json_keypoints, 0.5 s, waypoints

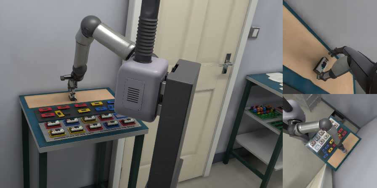R 501 -356 892, 0 0 -100, 64 -77 -1, 70, tips 12 -2 104, 20 80 106, 6 81 105, -8 34 55. Base. Camera -201 1023 1626, 21 -89 -41, -95 -28 13
{"arm": {"points": [501.8, -357.0, 1012.5, 472.9, -321.9, 892.8, 529.8, -391.0, 892.2], "thumb": [12.3, -1.7, 104.3], "index": [19.9, 80.0, 105.6], "middle": [5.6, 80.9, 105.0], "ring": [-8.2, 33.9, 55.2]}, "base": [0.0, 0.0, 0.000]}

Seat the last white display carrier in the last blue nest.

{"arm": {"points": [500.6, -357.6, 992.3, 476.6, -328.6, 872.5, 523.5, -385.6, 872.0], "thumb": [12.4, 7.5, 104.4], "index": [19.9, 73.1, 105.5], "middle": [5.6, 72.0, 105.0], "ring": [-8.2, 33.8, 55.3]}}
